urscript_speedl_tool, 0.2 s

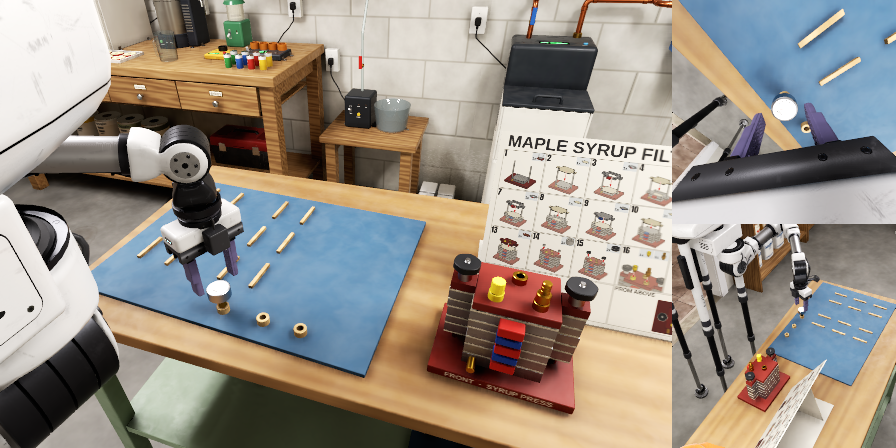R -215 478 546, -1 100 0, 69 0 73, 56. Base. Camera 567, -2 57 82, 100 3 0

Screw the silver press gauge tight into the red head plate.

speedl(in_tool([0.001, 0.000, 0.075, 0.00, 0.00, 0.00]), a=5)
rq_move(126)
set_base([0.000, 0.000, 0.00])
